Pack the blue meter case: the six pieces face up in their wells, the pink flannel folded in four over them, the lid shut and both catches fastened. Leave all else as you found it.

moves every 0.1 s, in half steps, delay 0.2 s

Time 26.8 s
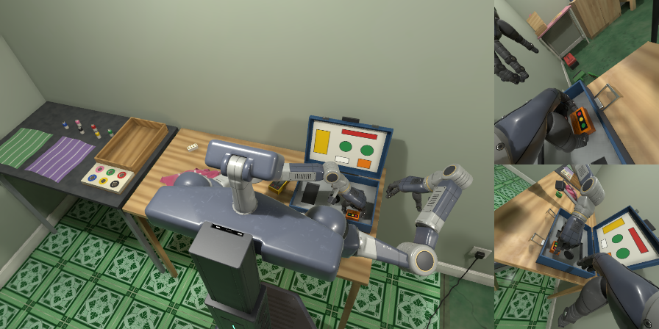C548 R624775438500600500421500562096t515488623i521606624m504606625r487607622l472604602e604748367 L582803446499600499407499536030t515484624i515423625m506455563r490457556l478458551e482748467

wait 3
Lt501491499i501509499
Lt500499500i500501500
Lt500502500i500499500
Lt500503500i500497500
Lt500503500i500497500
Lt500505500i500495500m500501503r500501502l500501501
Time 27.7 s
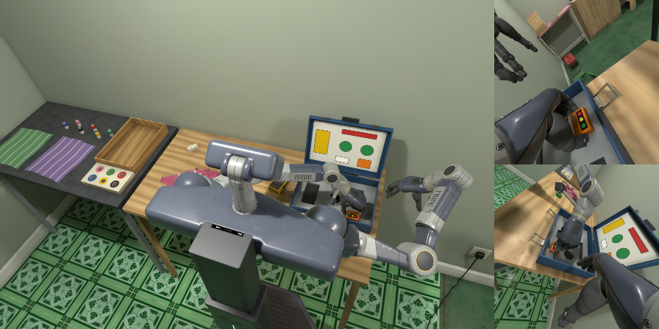C548 R624775438500600500421500562096t515488623i521606624m504606625r487607622l472604602e604748367 L582803446499600499407500536034t515487624i515421625m506455563r490457556l478458551e482748467

Lt500504500m500501507r501503503l501502505
L497498499m500502507r500502506l500501504
Lm500500506r500501504l501502504
Lm500500505r500500503l501501504
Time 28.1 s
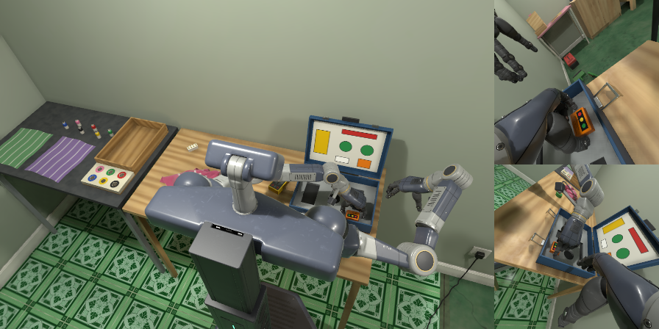C548 R624775438500600500421500562096t515488623i521606624m504606625r487607622l472604602e604748367 L582803446499600499407500536040t515491624i515416625m506457569r490460560l478460554e482748467

Lr500500502l501501504
L497496499r500500502
Lr500500502
L497496499r500500502l500500501
